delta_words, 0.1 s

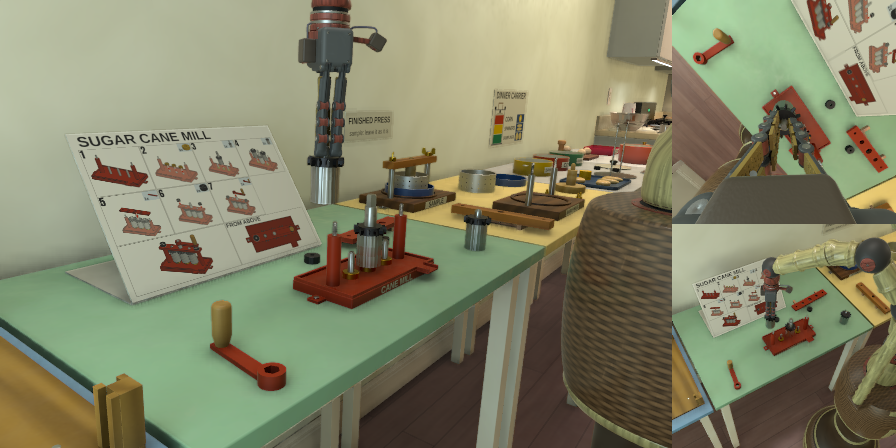R -14 90 894, -1 100 0, -31 0 95, 15. Base. Camera 355, 1 25 97, 100 -3 0

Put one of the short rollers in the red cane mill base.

R right 39 down 8 away 27 cw 1 tipright 1 close 8 B500500500
